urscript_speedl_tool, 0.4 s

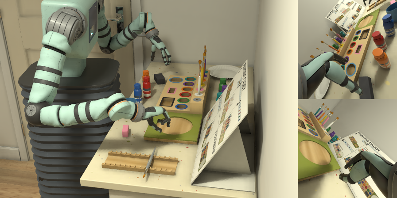R 28 692 1195, 40 90 15, 86 -43 29, 10, tips 13 23 104, 12 56 105, 5 36 62. L 27 660 1760, 0 100 0, -74 0 68, 80, tips 12 7 104, 18 -85 105, 3 -85 105. Base. Camera 780, -2 44 90, 100 3 0

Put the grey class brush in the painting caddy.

speedl(in_tool([-0.092, -0.080, -0.022, 0.28, 0.28, 0.60]), a=5) # right
rq_move(223) # right
set_thumb([0.000, 0.000, 0.000]) # right
set_index([0.000, 0.000, 0.000]) # right
set_middle([0.000, 0.000, 0.000]) # right
speedl(in_tool([0.001, 0.000, 0.000, 0.00, 0.00, 0.00]), a=5) # left
rq_move(4) # left
set_thumb([0.000, 0.000, 0.000]) # left
set_index([0.000, 0.000, 0.000]) # left
set_middle([0.000, 0.000, 0.000]) # left
set_base([0.000, 0.000, 0.000])
